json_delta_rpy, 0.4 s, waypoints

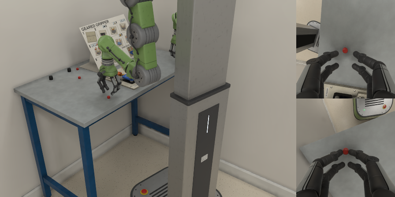R 443 -403 47, 0 0 -100, 10 99 0, 12, tips 18 -13 147, 18 15 147, -18 12 146, -18 -9 146. L 327 202 39, 0 0 -100, 91 42 0, 35, tips 18 26 146, 18 -25 146, -18 -26 147, -18 25 146. Base. Camera -922 957 776, 68 -55 -48, -63 -77 -1

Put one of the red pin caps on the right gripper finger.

{"right": {"position": {"x": 2.7, "y": 9.8, "z": 12.2}, "rotation": {"roll": 0.0, "pitch": 0.0, "yaw": -0.2}, "grip": 0.00, "thumb": {"thumb_x": 0.0, "thumb_y": 2.6, "thumb_z": -0.8}, "index": {"index_x": 0.0, "index_y": -3.4, "index_z": -0.8}, "middle": {"middle_x": 0.0, "middle_y": -0.1, "middle_z": 0.0}, "ring": {"ring_x": 0.0, "ring_y": 0.3, "ring_z": -0.1}}, "left": {"position": {"x": 0.3, "y": -0.2, "z": -0.1}, "rotation": {"roll": 0.0, "pitch": -0.1, "yaw": 0.0}, "thumb": {"thumb_x": 0.0, "thumb_y": -0.4, "thumb_z": 0.0}, "index": {"index_x": 0.0, "index_y": -0.5, "index_z": 0.2}, "middle": {"middle_x": 0.0, "middle_y": -0.3, "middle_z": 0.1}, "ring": {"ring_x": 0.0, "ring_y": -0.1, "ring_z": 0.1}}, "base": {"forward": -0.1, "left": 0.1, "turn_left": 0.0}}
